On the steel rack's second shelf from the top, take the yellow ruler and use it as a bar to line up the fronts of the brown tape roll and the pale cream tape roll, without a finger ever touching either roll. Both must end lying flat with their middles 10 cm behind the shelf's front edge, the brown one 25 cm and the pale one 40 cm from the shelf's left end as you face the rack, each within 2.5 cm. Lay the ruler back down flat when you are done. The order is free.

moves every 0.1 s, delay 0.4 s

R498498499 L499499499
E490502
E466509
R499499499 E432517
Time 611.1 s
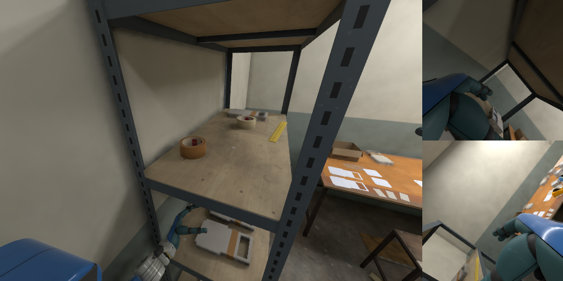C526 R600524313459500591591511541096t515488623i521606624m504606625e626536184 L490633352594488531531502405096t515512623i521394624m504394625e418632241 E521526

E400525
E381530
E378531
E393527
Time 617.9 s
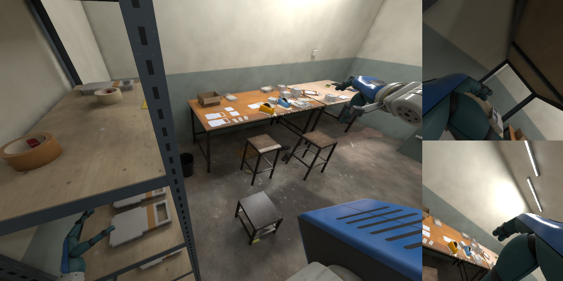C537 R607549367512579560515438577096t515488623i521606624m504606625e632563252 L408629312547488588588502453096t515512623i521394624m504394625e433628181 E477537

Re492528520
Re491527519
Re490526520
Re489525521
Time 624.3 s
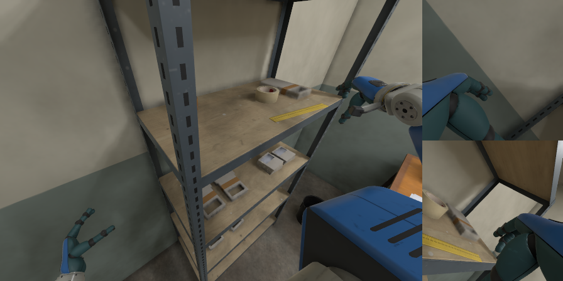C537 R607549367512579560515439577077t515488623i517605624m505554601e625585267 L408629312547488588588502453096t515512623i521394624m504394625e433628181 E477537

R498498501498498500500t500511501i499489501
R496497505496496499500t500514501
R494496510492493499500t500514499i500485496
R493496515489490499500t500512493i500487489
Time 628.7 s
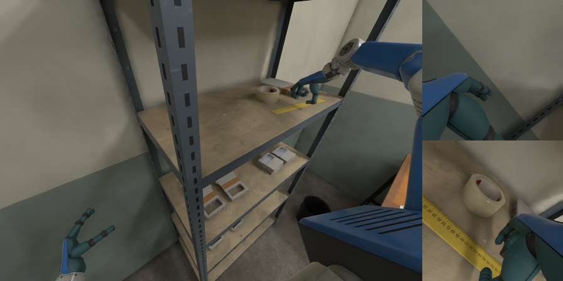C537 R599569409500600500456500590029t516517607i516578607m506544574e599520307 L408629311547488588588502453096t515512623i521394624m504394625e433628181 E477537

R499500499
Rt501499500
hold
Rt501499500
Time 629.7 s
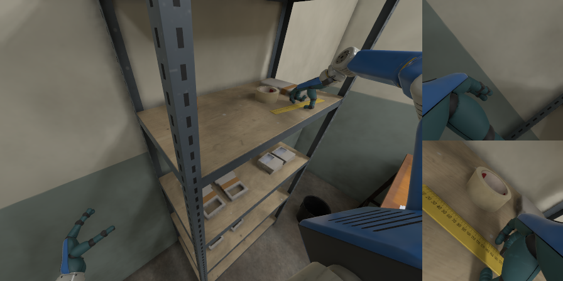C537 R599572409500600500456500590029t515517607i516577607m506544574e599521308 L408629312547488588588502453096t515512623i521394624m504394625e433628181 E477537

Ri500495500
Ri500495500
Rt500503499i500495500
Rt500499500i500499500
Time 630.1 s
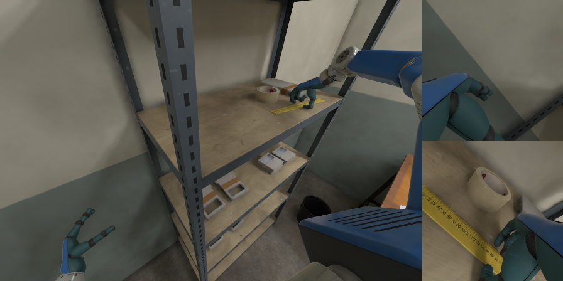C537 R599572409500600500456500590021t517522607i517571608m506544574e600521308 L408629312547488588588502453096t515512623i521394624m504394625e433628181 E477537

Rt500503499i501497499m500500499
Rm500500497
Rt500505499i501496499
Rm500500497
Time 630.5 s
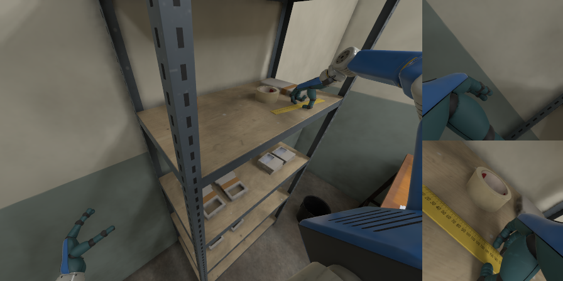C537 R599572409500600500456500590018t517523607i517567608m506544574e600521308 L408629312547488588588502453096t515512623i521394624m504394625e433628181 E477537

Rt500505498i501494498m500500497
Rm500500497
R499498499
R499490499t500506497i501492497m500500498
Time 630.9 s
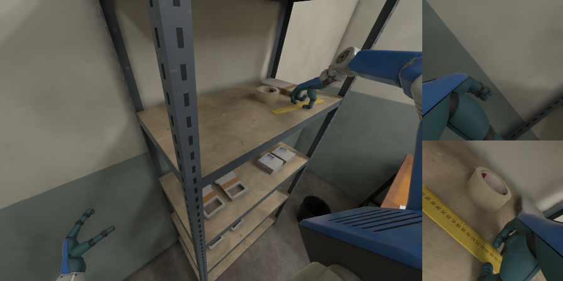C537 R599571409500600500456500590017t517524607i518568608m506544571e600521308 L408629312547488588588502453096t515512623i521394624m504394625e433628181 E477537

R499480498
R499467498t500508497i501491496m500501498
R498457497
R497455497502501501500
R497460496503501501500t500509496i501489495m500500498
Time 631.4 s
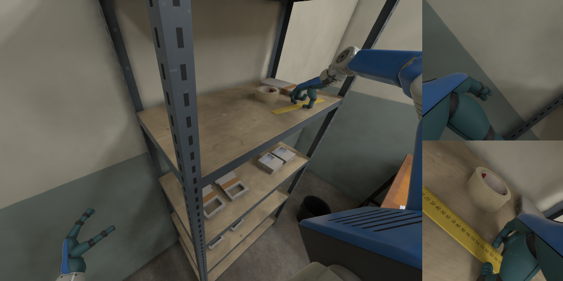C537 R599569409500600500456500590017t517524607i518568608m506544568e599520308 L408629312547488588588502453096t515512623i521394624m504394625e433628181 E477537

R495475493506500503500
R492488490510500505500t500511496i502488495m500500498
R491496487514500507500
R489498486516500508500
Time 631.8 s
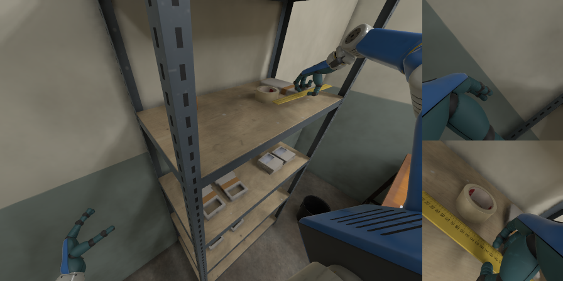C537 R599554409499600502457498590018t517524607i517568608m506545566e596517308 L408629311547488588588502453096t515512623i521394624m504394625e433628181 E477537

R486500485517500509500
R484500486518499509500
R484499488518499508500
R486499489516500507500
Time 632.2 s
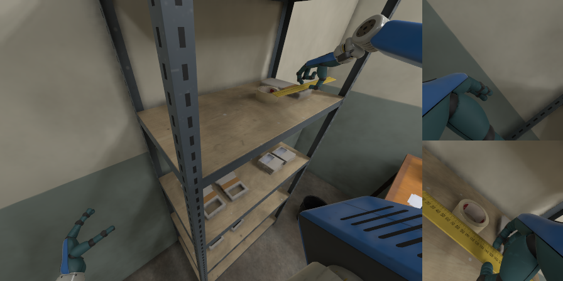C537 R596549406492598517458481589018t517524607i517568608m506545564e612521295 L408629311547488588588502453096t515512623i521394624m504394625e433628181 E477537

R488499489512500506500m500501499
R491498491509500504500e507516489
R495497494505500502500
hold
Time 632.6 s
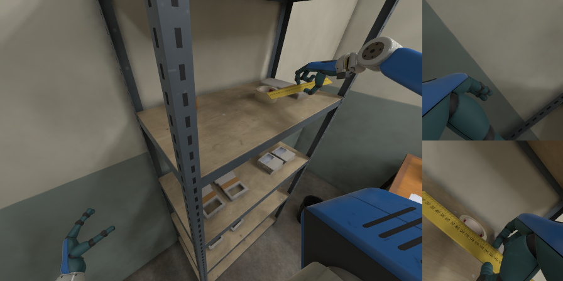C537 R589549403480589541461454580018t517524607i517568608m506545564e624541285 L408629312547488588588502453096t515512623i521394624m504394625e432628181 E477537

hold
hold
hold
hold
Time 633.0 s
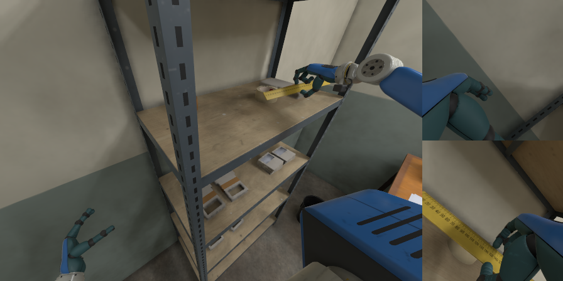C537 R586548401476583551464444575018t517524607i517568608m506546563e626545282 L408629312547488588588502453096t515512623i521394624m504394625e432628181 E477537

hold
R500498497
hold
hold
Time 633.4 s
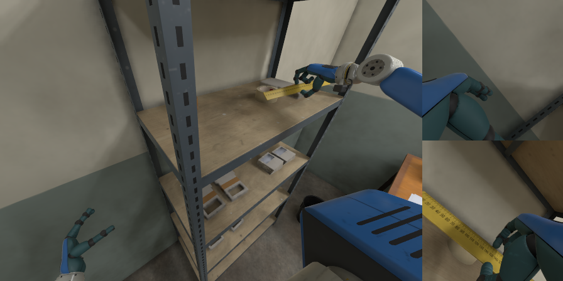C537 R586549401476583550464444575018t517524607i517568608m506546563e626545282 L408629312547488588588502453096t515512623i521394624m504394625e432628181 E477537

hold
R488498494501497501500
R476498490502495502500
R465498487503493502500
R456499484503491502500
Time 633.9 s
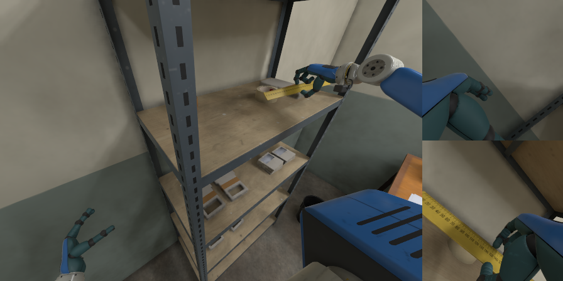C537 R587549400476583550464444575018t517524607i517568608m506546563e626546282 L408629312547488588588502453096t515512623i521394624m504394625e432628181 E477537

R451499482504489503500e500503501
R450499482504489504500e499501503
R449499482504489504500e498499505
R449498482504489503500e497497507
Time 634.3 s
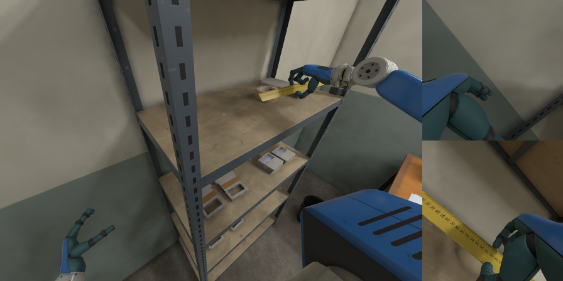C537 R576549397470581551460441570018t517524607i517568608m506546563e626548282 L408629312547488588588502453096t515512623i521394624m504394625e432628181 E477537

R449498481504488503500e496495509
R449498482504488503500e495494511
R449499482503489503500e493489513
R450499484503489503500
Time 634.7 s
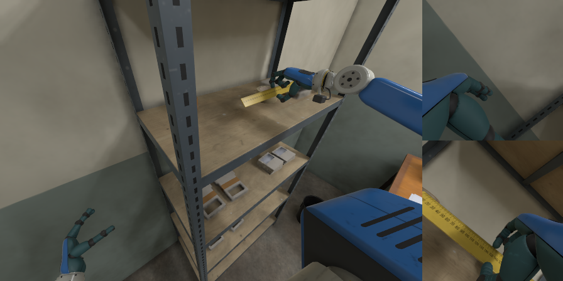C537 R555549390458576550452435560018t517524607i517568608m506546563e626547284 L408629312547488588588502453096t515512623i521394624m504394625e433628181 E477537

R458499487502491502500
R467498491501493500500e491485513
R473498493501494499500e491485512
R474498493500495500500e491492514
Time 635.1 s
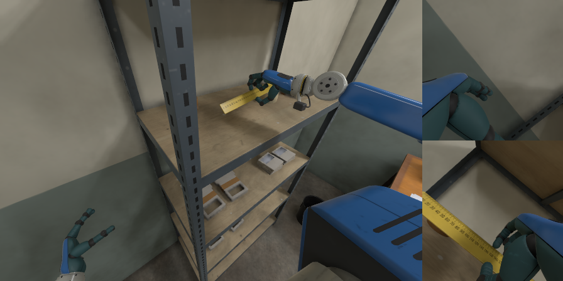C537 R533549384448572545446431548018t517524607i517568608m506546563e623543289 L408629312547488588588502453096t515512623i521394624m504394625e433628181 E477537

R474498494500495499500e492502517
R474498495500495498500e491507520
R474498496499495498500e490510521
R473498496499495498500e488514523
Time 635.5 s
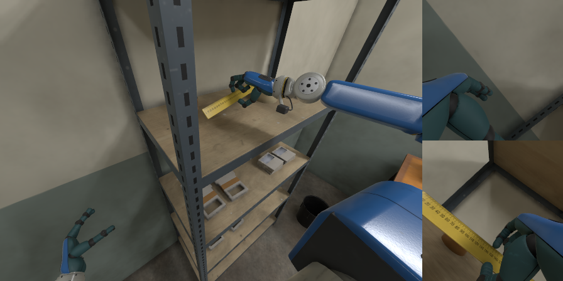C537 R519549380443571541442430541018t517524607i517568608m506546563e619537295 L408629312547488588588502453096t515512623i521394624m504394625e433628181 E477537

R464498496499493497500e481520532
R452498496499492496500
R445498496498491495500
R443497496498490494500
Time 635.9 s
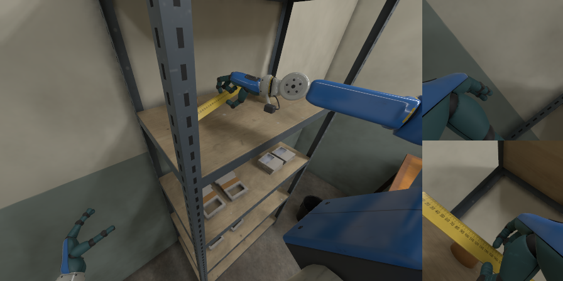C537 R509549379442573536438432538018t517524607i517568608m506546563e615541303 L408629312547488588588502453096t515512623i521394624m504394625e433628181 E477537

R445497495498490495500
R445497494498490495500
R447498495498491495500
R447498495498491495500e449500526
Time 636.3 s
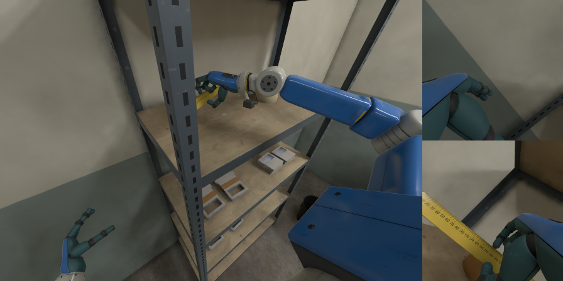C537 R489549378443578527429437531018t517524607i517568608m506546563e600549321 L408629312547488588588502453096t515512623i521394624m504394625e433628181 E477537

R449498495499491495500e448497522
R455497495499492496500e453497516
R464498496499493497500e460498511 Le500501501
R475498497499495498500
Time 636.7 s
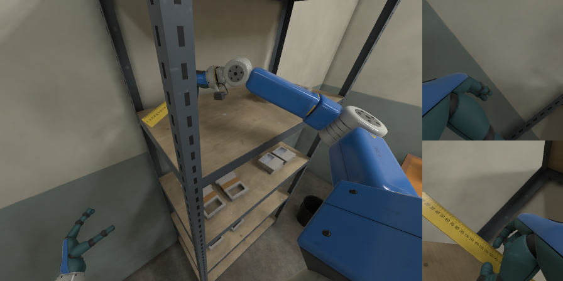C537 R466550376446583516420444523018t517524607i517568608m506546563e579552334 L408629311547488588588502453096t515512623i521394624m504394625e433628181 E477537

R487498497
hold
hold
hold
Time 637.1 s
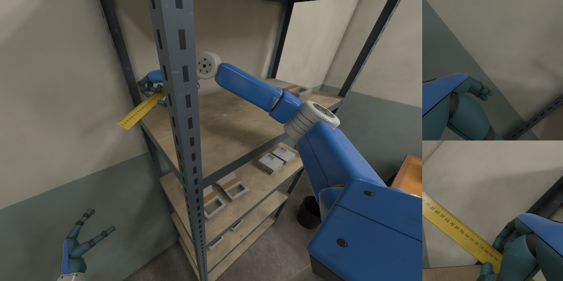C537 R449550375450586508415449514018t517524607i517568608m506546563e563551339 L408630311547488588588502453096t515512623i521394624m504394625e434628181 E477537

hold
hold
R501499500
hold
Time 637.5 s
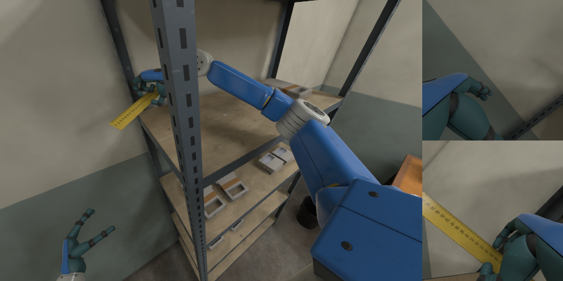C537 R447550374450586508415450513018t517524607i517568608m506546563e562551339 L408629311547488588588502453096t515512623i521394624m504394625e434628181 E477537

R502499500
hold
hold
hold
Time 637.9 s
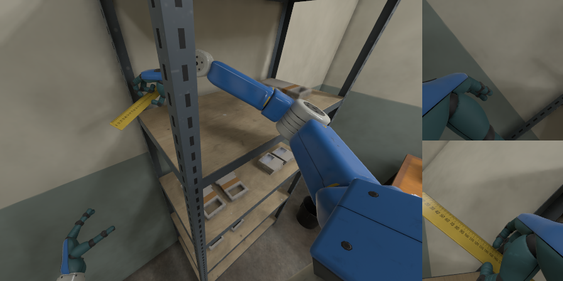C537 R447550375450586508415450514018t517524607i517568608m506546563e562551339 L408629311547488588588502453096t515512623i521394624m504394625e434628181 E477537

R500505498499500496500
R500513498497499493500
R500521499496499490500
R501526499495499488500
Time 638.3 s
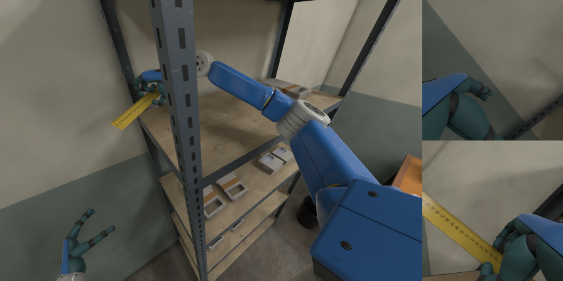C537 R447550375450586508415449514018t517524607i517568608m506546563e562551339 L408629311547488588588502453096t515512623i521394624m504394625e434628181 E477537

R502525499495499488500
R503521498496499489500
R511514497497500493500
R520507495498500496500
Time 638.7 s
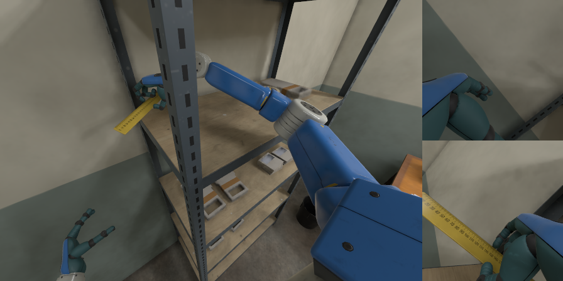C537 R447557375460592503410460515018t517524607i517568608m506546563e559551340 L408629311547488588588502453096t515512623i521394624m504394625e434628181 E477537

R530502494
R537498493e531498494
R540498494
R538498494
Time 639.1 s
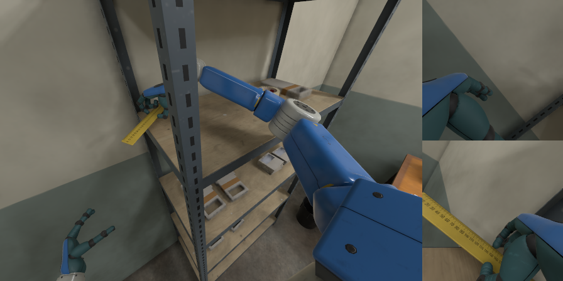C537 R451566374472596498405473516018t517524607i517568608m506546563e560551339 L408630311547488588588501453096t515512623i521394624m504394625e434628181 E477537

R531499494
R521499495
R510499497
R503498498
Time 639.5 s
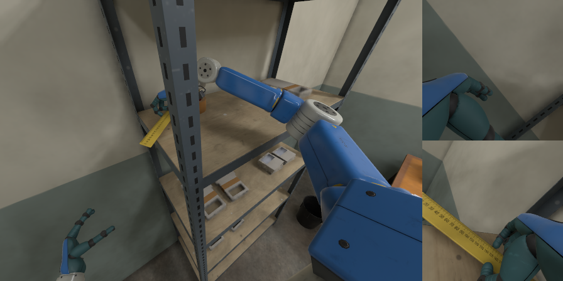C537 R465566372473596497405474516018t517524607i517568608m506546563e574551336 L408629311547488588588502453096t515512623i521394624m504394625e434628181 E477537

hold
hold
hold
hold
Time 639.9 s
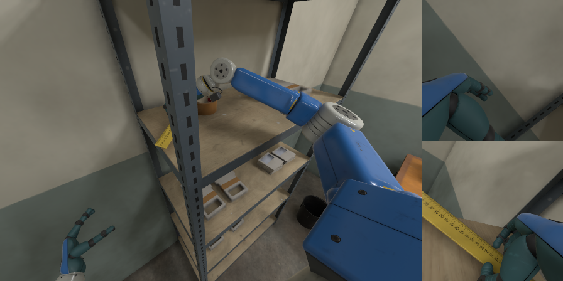C537 R473566371473596497405474516018t517524607i517568608m506546563e578551335 L408629311547488588588502453096t515512623i521394624m504394625e433628181 E477537

hold
R500498498
hold
hold
hold
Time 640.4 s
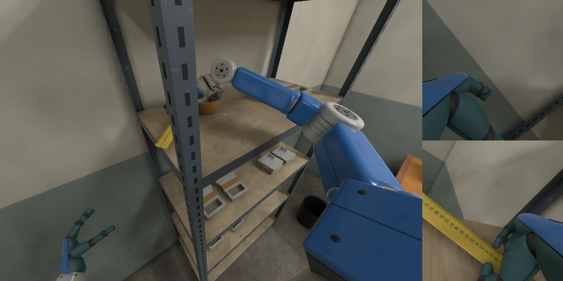C537 R473566371473596497405474516018t517524607i517568608m506546563e578551334 L408629311547488588588502453096t515512623i521394624m504394625e433628181 E477537

R496499503501504499500
R491499508502508497500
R485498513502512495500
R481498517503515494500
R482498520502518494500
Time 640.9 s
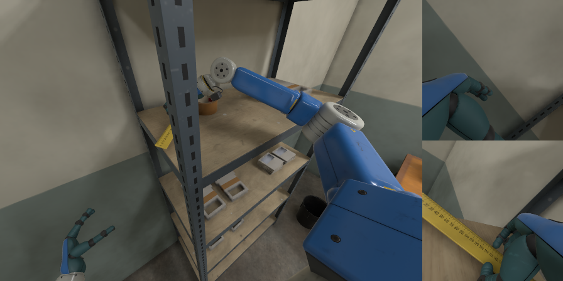C537 R473566371473596497405474516018t517524607i517568608m506546563e578550335 L408629311547488588588502453096t515512623i521394624m504394625e434628181 E477537

R485498520501519494500
R489498521499519495500
R492498522498519495500
R496498522496518497500
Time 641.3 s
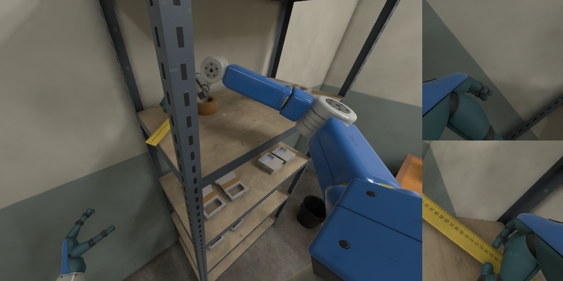C537 R466566378481598505408480533018t517524607i517568608m506546563e570545337 L408629311547488588588502453096t515512623i521394624m504394625e433628181 E477537

R498498521495518498500e479490502
R500499519494517499500e482491501
R502498516494515500500
R504499509496512501500
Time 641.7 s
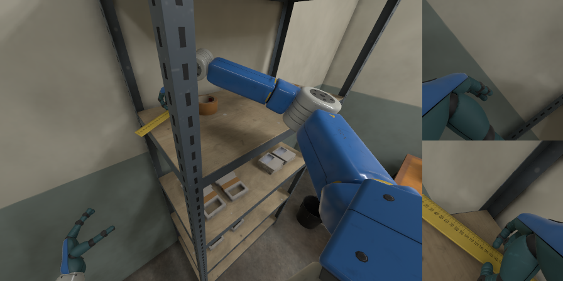C537 R462566388490599506419488558018t517524607i517568608m506546563e560541339 L408629311547488588588502453096t515512623i521394624m504394625e434628181 E477537

R507498502497509501500
R514498489
R521498477
R526498468500500500500
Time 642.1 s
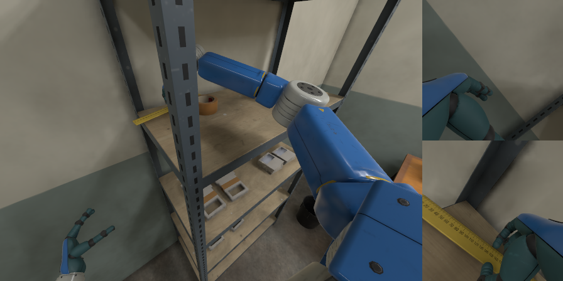C537 R463566395491600499435495576018t517524607i517568608m506546563e555538339 L408629311547488588588502453096t515512623i521394624m504394625e434628181 E477537

R529498464
R529498464
R528499464e536494487
R527499464
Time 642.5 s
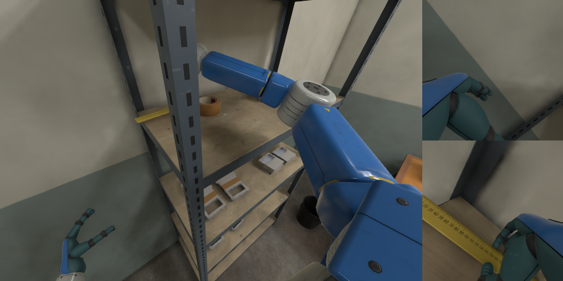C537 R469566390490600498439496579018t517524607i517568608m506546563e565538337 L408629311547488588588501453096t515512623i521394624m504394625e434628180 E477537

R527498464
R527498464
R526498466
R522499471
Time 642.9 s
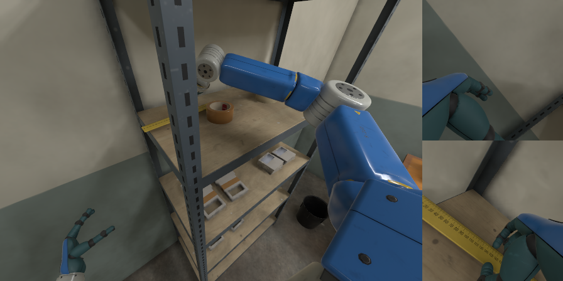C537 R480566375490599498439496579018t517524607i517568608m506546563e580536332 L408629311547488588588502453096t515512623i521394624m504394625e433628181 E477537

R516498478
R508498488
R502499496
hold
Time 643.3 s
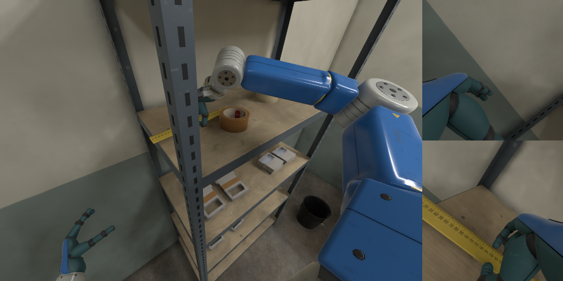C537 R491566361490599498439496579018t517524607i517568608m506546563e592534325 L408629311547488588588502453096t515512623i521394624m504394625e433628181 E477537

hold
hold
hold
R497494501502500497500
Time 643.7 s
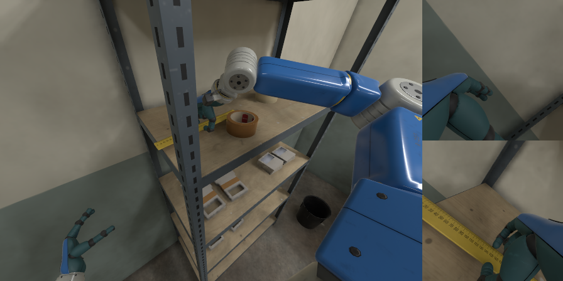C537 R494566357490599498439496579018t517524607i517568608m506546563e594534323 L408629312547488588588502453096t515512623i521394624m504394625e433628181 E477537

R494488505504500494500
R493481505504500494500
R495475504503500496500
R498469502
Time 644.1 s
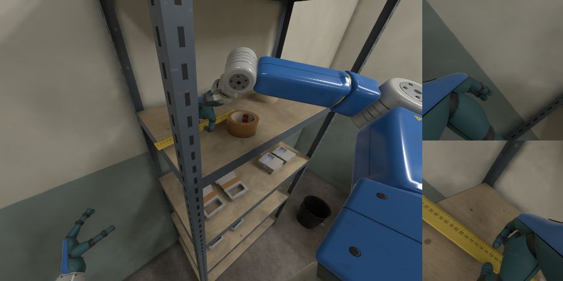C537 R494566358491600497439496579018t517524607i517568608m506546563e593534324 L408629312547488588588502453096t515512623i521394624m504394625e433628181 E477537

R502466503502501500500
R508474510503503501500e500490497
R514485520504504502500
R520494532505506502500
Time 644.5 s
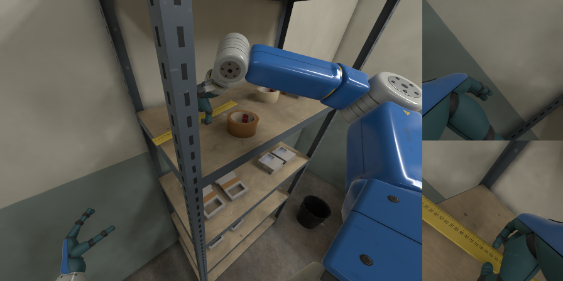C537 R492558360498600502439497579018t517524607i517568608m506546563e588530327 L408629311547488588588501453096t515512623i521394624m504394625e434628181 E477537

R524498540506507503500
R526499545507508503500
R526499545508508503500
R526499544508509503500
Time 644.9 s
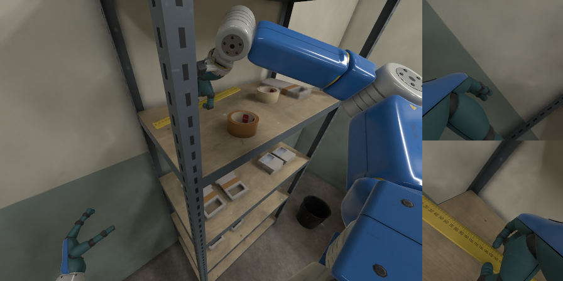C537 R495549367496600507442492581018t517524607i517568608m506546563e590528325 L408629312547487588588502453096t515512623i521394624m504394625e434628181 E477537

R526499543508509503500
R525499543508508502500
R525499544508508502500e500503501
R525500544507508503500
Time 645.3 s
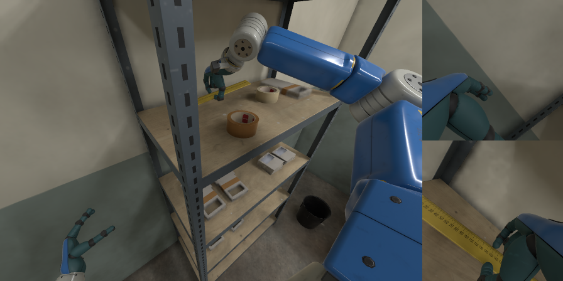C537 R506549386494598517453482586018t517524607i517568608m506546563e594531323 L408629311547488588588502453096t515512623i521394624m504394625e433628181 E477537

R525499544507509503500
R525500544508509503500
R524499543508508503500
R525499544508508503500
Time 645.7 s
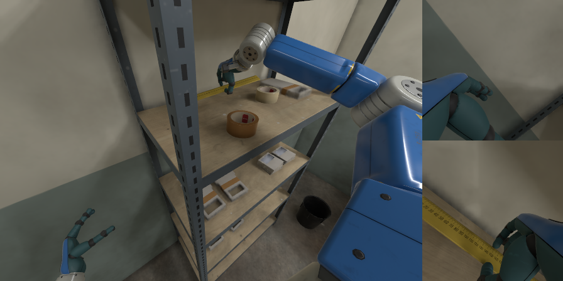C537 R517549406493596528464471589018t517524607i517568608m506546563e594533323 L408629311547488588588502453096t515512623i521394624m504394625e433628181 E477537

R524498543508508503500
R523498540507508502500
R520499537507508502500
R515499529506506502500
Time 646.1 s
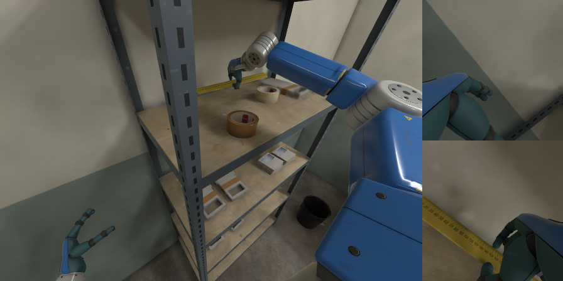C537 R528550426492592538477461589018t517524607i517568608m506546563e591537326 L408629311547488588588502453096t515512623i521394624m504394625e433628181 E477537

R511498520504504501500e488500506
R506497509
R501496500502501500500
hold
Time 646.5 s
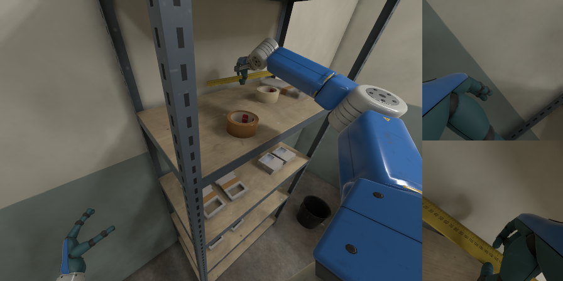C537 R537550443494588547488452587018t517524607i517568608m506546563e585540330 L408629311547488588588502453096t515512623i521394624m504394625e433628181 E477537

R499498497
R499500498499500500500
R499506499496500501500
R500512499493499502500
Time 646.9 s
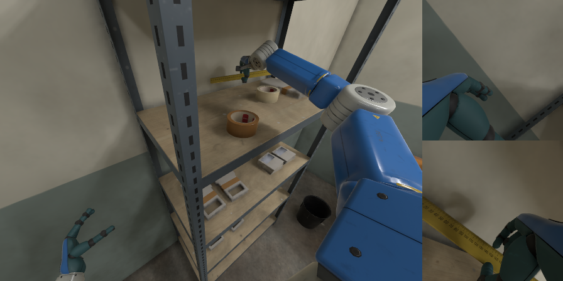C537 R539550447495586550491450586018t517524607i517568608m506546563e584539330 L408629311547488588588502453096t515512623i521394624m504394625e433628180 E477537

R500520499489499503500
R501525498487499504500
R501525498487499504500
R502521496489499503500
